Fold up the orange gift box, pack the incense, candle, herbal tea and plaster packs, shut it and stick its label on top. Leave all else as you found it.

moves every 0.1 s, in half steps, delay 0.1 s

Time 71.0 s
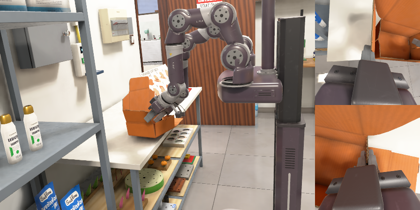C515 R482630644427568505509502600010e535523638 L476603569438568538550498586000e521495543

L491516482500520504500
L489520476502522506500
L489522476502522506500
L489524478502522506500
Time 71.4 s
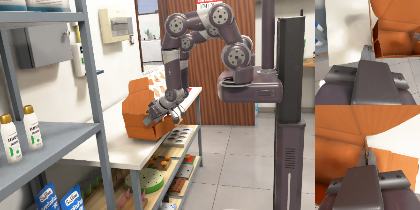C515 R482630643427568505508502600008e535522638 L474607565441566547561499579000e517499537

L487524483504520506500
L489526484502520504500
L489526484502520504500
L491526484502520506500
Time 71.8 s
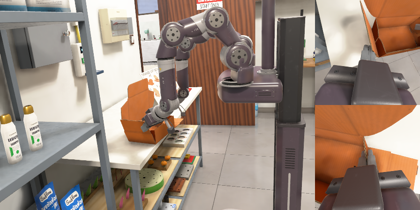C515 R482630643427568504506500600007e535522638 L471612561447563557573500568000e511506529

L493522486502518504500
L498512492502510502500
hold
L502500500
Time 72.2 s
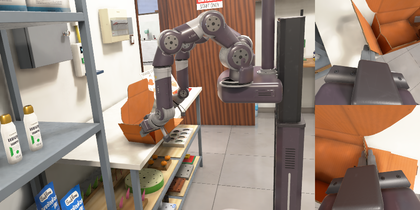C515 R482630643427568504506500600007e535522638 L470616559452560564580500560000e508513522

hold
hold
R500502498498498504500
R498502498500498508500
R498504498500498510500
